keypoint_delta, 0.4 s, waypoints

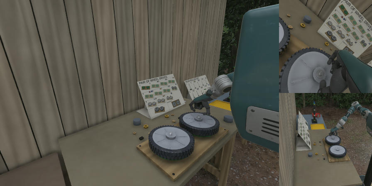R 331 380 723, 0 100 0, -61 0 80, 29, tips 16 16 107, 16 79 107, 7 43 70, -10 41 61, -21 40 55. Base. Camera 501, -2 31 95, 100 5 0

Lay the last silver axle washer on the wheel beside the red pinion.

R499490499503501497498501504t500500500i500500500m500501503r500500503l500500503
